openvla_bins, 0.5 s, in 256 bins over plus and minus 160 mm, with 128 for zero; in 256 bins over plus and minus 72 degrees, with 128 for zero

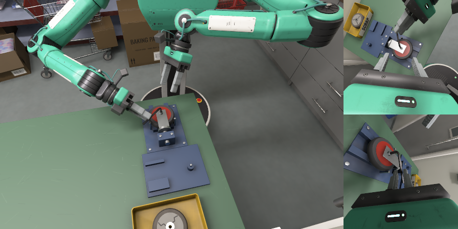R -88 6 712, 83 53 20, 38 -26 -89, 15. L -11 -104 719, -28 89 36, -48 -46 75, 66. Base. Camera 673, 1 -60 -80

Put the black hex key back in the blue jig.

131 130 128 126 130 132 36 128 128 128 128 128 128 153 128 128 128
